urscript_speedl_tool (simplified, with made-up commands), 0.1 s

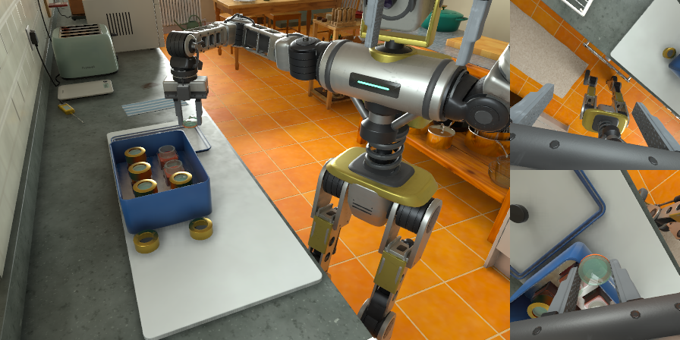R -186 464 971, 0 100 0, 100 0 -3, 42. L 205 134 499, 0 100 0, -74 0 67, 110. Base. Camera 615, 0 54 84, 100 1 0

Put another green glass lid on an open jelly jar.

right: speedl(in_tool([-0.214, -0.057, 0.004, -0.01, 0.05, -0.72]), a=5)
right: rq_move(181)
left: speedl(in_tool([0.000, 0.000, 0.000, 0.00, 0.00, 0.00]), a=5)
left: rq_move(0)
set_base([0.000, 0.000, 0.00])
